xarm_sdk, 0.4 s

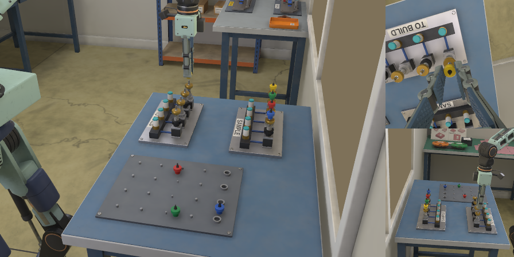R 452 452 140, 1 0 -100, -12 99 0, 20. Base. Camera 863 -750 673, -27 82 -51, 95 31 0
arm.set_servo_cartesian([451.6, 452.2, 139.8, 179.9, 0.4, -172.9])
arm.set_gripper_position(124)
base.move(0.0, 0.0, 0.0)

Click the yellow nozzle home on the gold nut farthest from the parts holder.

arm.set_servo_cartesian([452.4, 451.5, 136.0, 179.8, 0.5, -172.9])
arm.set_gripper_position(0)
base.move(0.1, 0.1, 0.0)
